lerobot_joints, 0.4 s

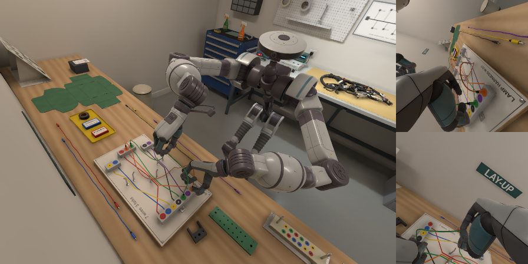R joints 132 25 -84 83 -121 77 -120, 927 -2 255, 14 0 -99, 99 1 14, 0, tips 23 50 134, 28 64 135, 9 55 78. L joints 102 41 -60 91 83 -53 -60, 900 108 108, 62 -4 -79, 0 100 -6, 12, tips 24 -34 133, 26 -80 135, 9 -55 93. Torso joints 357. Base. Camera 1207 352 777, -59 -45 -67, -68 72 11
{"right_j1.pos": 131.5, "right_j2.pos": 24.6, "right_j3.pos": -84.1, "right_j4.pos": 82.7, "right_j5.pos": -121.4, "right_j6.pos": 76.8, "right_j7.pos": -120.3, "right_grip.pos": 0, "right_thumb_x.pos": 23.5, "right_thumb_y.pos": 50.0, "right_thumb_z.pos": 133.8, "right_index_x.pos": 27.9, "right_index_y.pos": 64.5, "right_index_z.pos": 135.4, "right_middle_x.pos": 8.7, "right_middle_y.pos": 55.5, "right_middle_z.pos": 78.3, "left_j1.pos": 101.5, "left_j2.pos": 41.5, "left_j3.pos": -60.1, "left_j4.pos": 91.3, "left_j5.pos": 83.1, "left_j6.pos": -52.6, "left_j7.pos": -60.3, "left_grip.pos": 10, "left_thumb_x.pos": 24.4, "left_thumb_y.pos": -34.4, "left_thumb_z.pos": 133.3, "left_index_x.pos": 26.0, "left_index_y.pos": -79.7, "left_index_z.pos": 135.1, "left_middle_x.pos": 8.9, "left_middle_y.pos": -54.5, "left_middle_z.pos": 93.1, "t1.pos": 356.9, "forward.pos": 0.0, "left.pos": 0.0, "turn_left.pos": 0.0}

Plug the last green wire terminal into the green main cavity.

{"right_j1.pos": 131.5, "right_j2.pos": 24.6, "right_j3.pos": -84.1, "right_j4.pos": 82.7, "right_j5.pos": -121.4, "right_j6.pos": 76.8, "right_j7.pos": -120.3, "right_grip.pos": 0, "right_thumb_x.pos": 28.5, "right_thumb_y.pos": 72.8, "right_thumb_z.pos": 118.8, "right_index_x.pos": 32.6, "right_index_y.pos": 44.7, "right_index_z.pos": 121.2, "right_middle_x.pos": 8.7, "right_middle_y.pos": 55.5, "right_middle_z.pos": 78.2, "left_j1.pos": 100.9, "left_j2.pos": 40.3, "left_j3.pos": -60.5, "left_j4.pos": 88.9, "left_j5.pos": 83.3, "left_j6.pos": -51.5, "left_j7.pos": -62.3, "left_grip.pos": 8, "left_thumb_x.pos": 24.5, "left_thumb_y.pos": -36.4, "left_thumb_z.pos": 132.8, "left_index_x.pos": 25.5, "left_index_y.pos": -79.7, "left_index_z.pos": 134.8, "left_middle_x.pos": 7.9, "left_middle_y.pos": -54.5, "left_middle_z.pos": 93.1, "t1.pos": 357.0, "forward.pos": -0.1, "left.pos": 0.0, "turn_left.pos": 0.0}
